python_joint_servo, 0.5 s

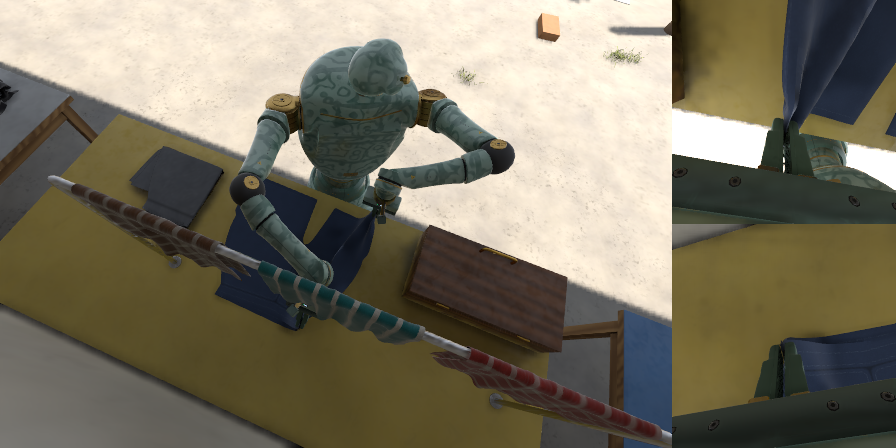R joints 113 25 -117 71 -131 76 -116, 722 -239 97, 50 -27 -82, -48 -88 -1, 5. L joints 125 20 -106 119 131 -88 90, 396 46 137, 0 0 -100, -48 -87 0, 4. Torso joints 232. Base. Camera 819 -204 1073, -39 10 -92, 12 99 6
right.servo_j([1.969, 0.430, -2.037, 1.244, -2.291, 1.318, -2.026])
right.gripper.move(0.005)
left.servo_j([2.185, 0.353, -1.842, 2.071, 2.286, -1.539, 1.575])
left.gripper.move(0.004)
torso.move(0.232)
base.move(0.000, 0.000, 0.000)

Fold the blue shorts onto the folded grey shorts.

right.servo_j([1.971, 0.436, -2.037, 1.253, -2.294, 1.317, -2.022])
right.gripper.move(0.000)
left.servo_j([2.187, 0.349, -1.842, 2.071, 2.288, -1.539, 1.579])
left.gripper.move(0.001)
base.move(-0.052, -0.069, 0.002)
